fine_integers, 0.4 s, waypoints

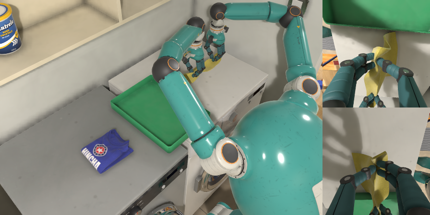R 520 -208 131, 0 -3 -100, -99 -12 1, 1, tips 0 -9 144, 12 9 146, -12 9 145. L 501 -58 131, -1 -4 -100, 99 12 -1, 2, tips 0 10 143, 12 -10 145, -12 -8 145. Base. Camera -213 726 1003, 53 -44 -72, -65 -76 -1
51967,-20770,13079,23281,-20715,289,68,0,-899,14404,1152,898,14563,-1151,860,14531,50122,-5756,13150,20752,23315,-468,164,0,958,14338,1151,-985,14528,-1152,-847,14472,0,0,0

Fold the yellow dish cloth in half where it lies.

49592,-21244,15436,23162,-20890,347,0,0,418,13750,1152,-90,14113,-1152,-70,14096,48206,-6124,15533,20880,23106,-358,0,0,-267,13745,1151,-13,14179,-1152,-18,14157,4,-2,0
